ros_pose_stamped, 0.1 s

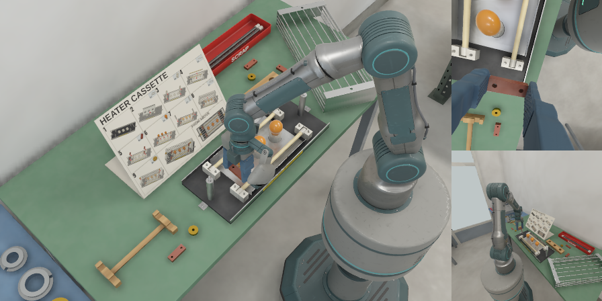R 322 288 161, -11 2 -99, -99 3 11, 55. Base. Camera -171 858 1347, 41 -41 -82, -72 -69 -2
pose: {position: {x: 0.3221, y: 0.2878, z: 0.1612}, orientation: {x: 0.695, y: -0.717, z: -0.044, w: 0.031}}
gripper: {position: 0.0546}
base: {forward: 0.0000, left: 0.0000, turn_left: 0.000}

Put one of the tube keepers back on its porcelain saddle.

pose: {position: {x: 0.3227, y: 0.2784, z: 0.1048}, orientation: {x: 0.710, y: -0.702, z: -0.041, w: 0.040}}
gripper: {position: 0.0451}
